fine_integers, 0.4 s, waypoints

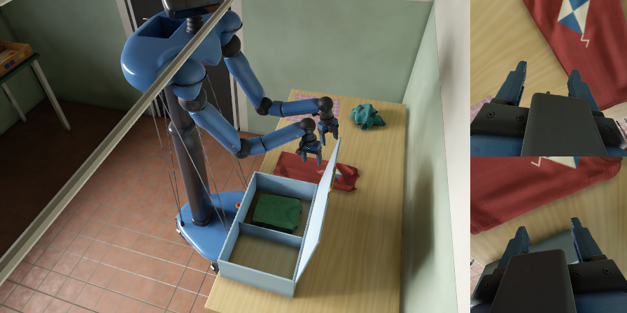R 546 26 167, 17 2 -99, 97 -20 16, 66. L 605 196 171, 20 -1 -98, -71 -69 -14, 65. Base. Camera 679 -1268 1469, -27 66 -70, 94 32 -7
54620,2561,16671,23537,19217,2203,6578,60455,19582,17074,-28036,12086,-2890,6504,0,0,0

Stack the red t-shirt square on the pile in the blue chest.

55704,3136,10437,23043,20745,1028,6578,57915,19373,10684,-24914,18528,-1280,6504,5,-1,-2
